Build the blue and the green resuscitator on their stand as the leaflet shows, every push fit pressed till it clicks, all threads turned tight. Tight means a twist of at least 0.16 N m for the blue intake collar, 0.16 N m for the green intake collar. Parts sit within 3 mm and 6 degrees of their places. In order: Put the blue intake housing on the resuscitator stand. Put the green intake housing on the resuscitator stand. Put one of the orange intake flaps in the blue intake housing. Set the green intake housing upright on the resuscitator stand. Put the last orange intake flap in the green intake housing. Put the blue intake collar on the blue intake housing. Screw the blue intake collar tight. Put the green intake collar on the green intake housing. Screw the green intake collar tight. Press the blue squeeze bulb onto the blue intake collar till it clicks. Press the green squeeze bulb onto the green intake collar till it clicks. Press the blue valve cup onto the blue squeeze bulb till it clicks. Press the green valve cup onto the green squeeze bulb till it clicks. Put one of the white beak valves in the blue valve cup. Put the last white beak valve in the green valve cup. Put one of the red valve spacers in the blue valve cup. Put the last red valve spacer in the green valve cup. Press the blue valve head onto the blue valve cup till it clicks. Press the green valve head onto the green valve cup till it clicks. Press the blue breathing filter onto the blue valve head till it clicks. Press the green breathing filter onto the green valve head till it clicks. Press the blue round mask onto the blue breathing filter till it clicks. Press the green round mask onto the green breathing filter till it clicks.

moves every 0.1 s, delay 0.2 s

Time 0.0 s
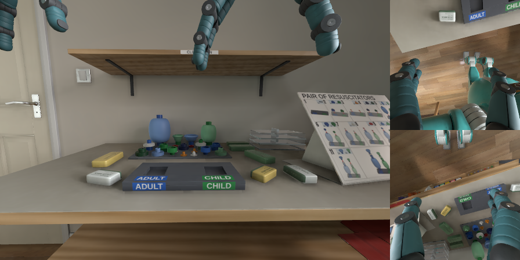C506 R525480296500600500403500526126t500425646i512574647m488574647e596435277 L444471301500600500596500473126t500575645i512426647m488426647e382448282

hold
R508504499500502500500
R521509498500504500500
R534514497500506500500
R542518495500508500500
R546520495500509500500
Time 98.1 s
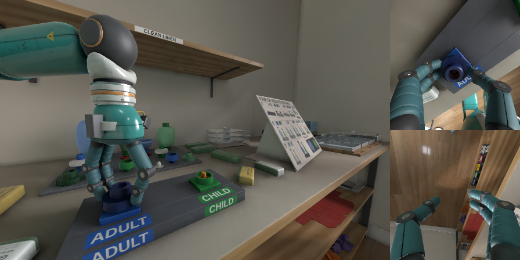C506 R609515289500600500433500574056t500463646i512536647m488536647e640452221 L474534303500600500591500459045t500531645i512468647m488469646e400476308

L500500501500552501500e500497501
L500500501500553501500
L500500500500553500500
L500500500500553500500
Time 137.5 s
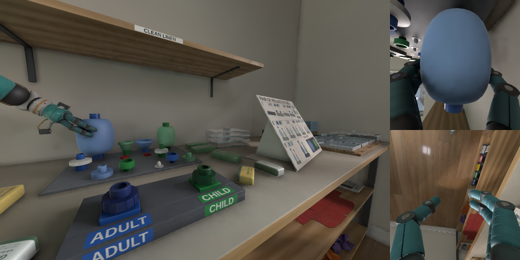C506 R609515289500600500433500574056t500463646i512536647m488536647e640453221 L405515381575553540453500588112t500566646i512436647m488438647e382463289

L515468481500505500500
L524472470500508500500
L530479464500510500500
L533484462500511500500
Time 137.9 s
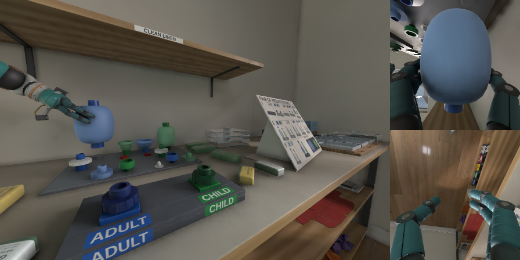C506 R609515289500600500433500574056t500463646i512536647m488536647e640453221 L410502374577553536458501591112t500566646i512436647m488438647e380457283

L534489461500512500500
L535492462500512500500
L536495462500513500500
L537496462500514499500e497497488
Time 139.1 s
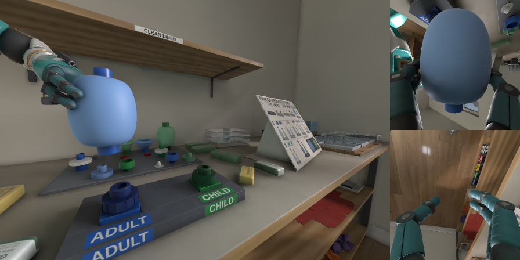C506 R609515289500600500433500574056t500463646i512536647m488536647e640453221 L457494321583553483520500598112t500566646i512436647m488438647e375448265

L529509470500518500500
L522508478500514500500
L512505488500508500500
L504501496
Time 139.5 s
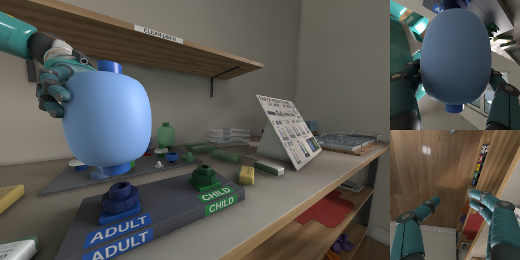C506 R609515289500600500433500574056t500463646i512536647m488536647e640453221 L471497306575553460547500588112t500566646i512436647m488438647e377450274

L501500499
hold
hold
hold
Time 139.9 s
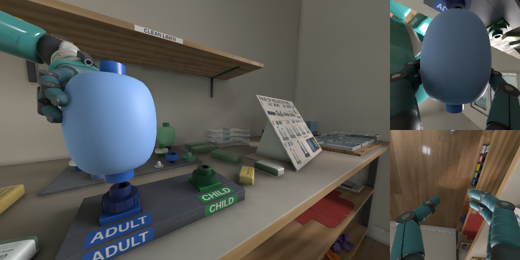C506 R609515289500600500433500574056t500463646i512536647m488536647e640453221 L473498304573553457551500586112t500566646i512436647m488438647e378452278

hold
L499507501
L498514502
L499515501501501500500
L500512500
L500506500500500500500
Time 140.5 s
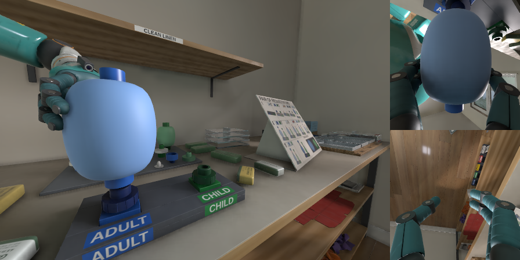C506 R609515289500600500433500574056t500463646i512536647m488536647e640453221 L472501304573553457551500586112t500566646i512436647m488438647e378452278

hold
L500500500t500463501i500532502
L500500500
hold
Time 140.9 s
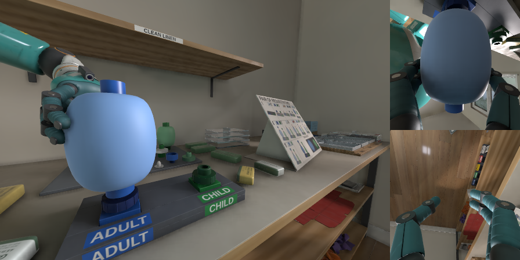C506 R609515289500600500433500574056t500463646i512536647m488536647e640453221 L472505304573553457551500586112t500566646i512436647m488438647e379453279

L500503500
L500507500
L500509500
L499511501
L499514501t500462501i500530502m500528501
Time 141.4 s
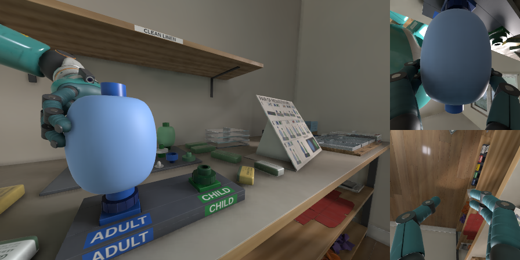C506 R609515289500600501433499574056t500463646i512536647m488536647e640453221 L472506304573553456552499586112t500566646i512436647m488438647e379453279

L500516501
L499517501
L499516500
L499516500
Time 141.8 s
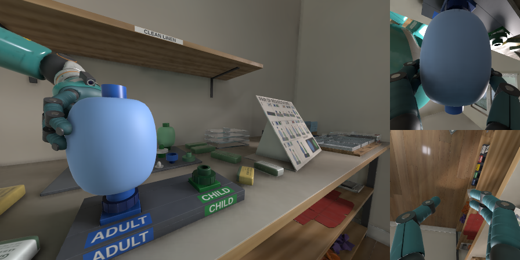C506 R609515289500600501433499574056t500463646i512536647m488536647e640453221 L473507305573552456551499586112t500566646i512435646m488437647e379454280

hold
L499515500
L499510500
L499504500
L500499500
L500495500
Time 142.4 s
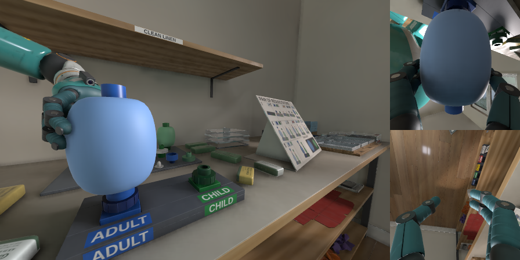C506 R609515289500600501433499574056t500463646i512536647m488536647e640453221 L472506305573552456551500586112t500566646i512435646m488438647e379454280

L500495500
hold
hold
L500499500
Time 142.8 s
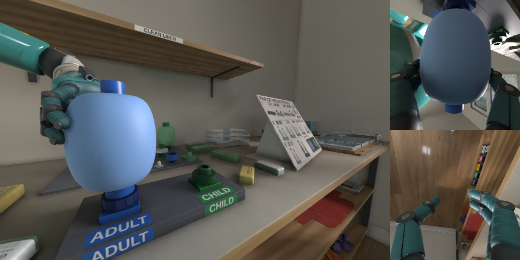C506 R609515289500600501433499574056t500463646i512536647m488536647e640452221 L472505304573553457551500586112t500566646i512436646m488438647e379453279

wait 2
L500502500t500467502i500528502m500526502
L500504500t500485502i500512502m500512502
Lt500501500i500499500m500499500
L500501500t500502500i500498500m500498500
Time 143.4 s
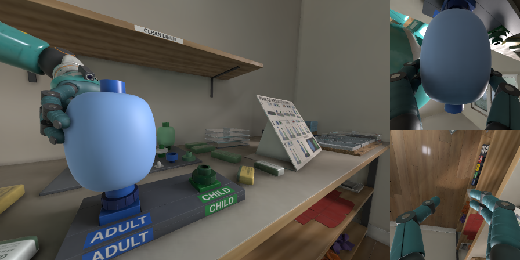C506 R609515289500600501433499574056t500463646i512536647m488536647e640452221 L472505304573553457551500586112t500566646i512436646m488438647e379453279

Lt500502500i500497500m500497500
Lt500503500i500496500m500496500
Lt500508500i500493500m500492500
Lt500506500m500493500
Lm500495500
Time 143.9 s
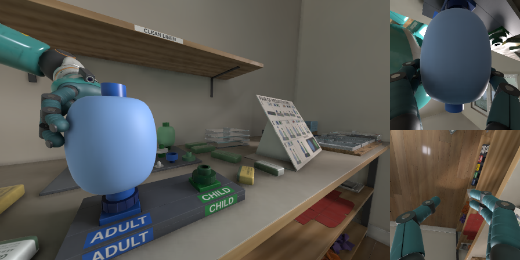C506 R609515289500600500433499574056t500463646i512536647m488536647e640453221 L472506304573553457551500586120t500570646i512431646m488434647e379453279

hold
L498499501
L487491507
L476483515
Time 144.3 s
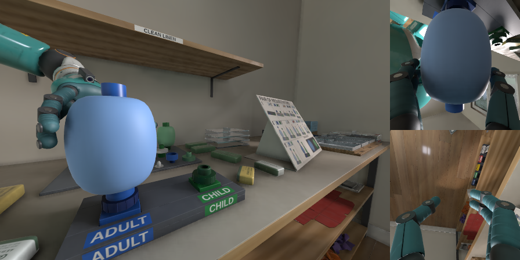C506 R609515289500600500433500574056t500463646i512536647m488536647e640452221 L472506304573553457552500586126t500576646i512426646m488426647e379453279

L470478524500498500500
L468478533500497501500t500495500i500505501m500504500
L475484542500494501500t500489500i500506501m500510500
L485492549501491501500m500504500
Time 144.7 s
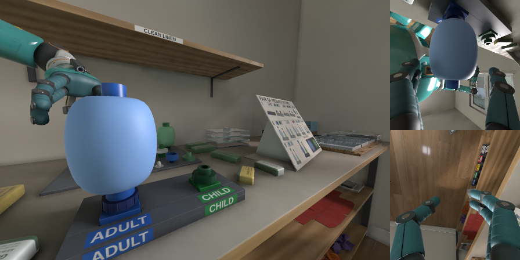C506 R609515289500600501433499574056t500463646i512536647m488536647e640453221 L462498313573554458550499587126t500575646i512426646m488426647e378452276

L492499553501489501500t500497500i500504500m500504500
L497503554500488502500t500499499i500504499m500502499e513507526
L500505554500487503500
L502506554501485503500t500497501i500502501m500502501
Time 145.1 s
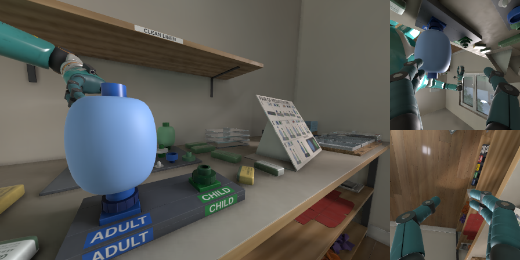C506 R609515289500600500433500574056t500463646i512536647m488536647e640453221 L455495335578555469537500593115t500566646i512433647m488434647e380454283

L502509553501483503500t500484502i500512502m500512502
L502508553501480504500t500501500i500501500m500501500
L501509553501475505500t500504499m500498499
L501510553501470505500
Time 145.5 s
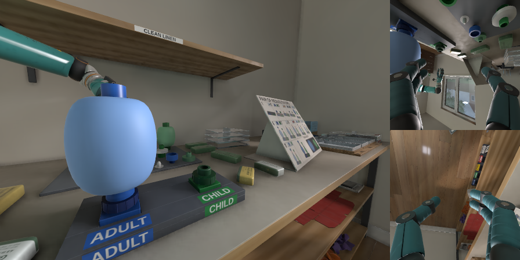C506 R609515289500600500433500574056t500463646i512536647m488536647e640453221 L456498359580559488515501599099t500558647i512441648m488441648e387458294

L501511552500466505500
L501511551499464505500
L501511552499466505500e514495513
L502511551498471504500e522496520
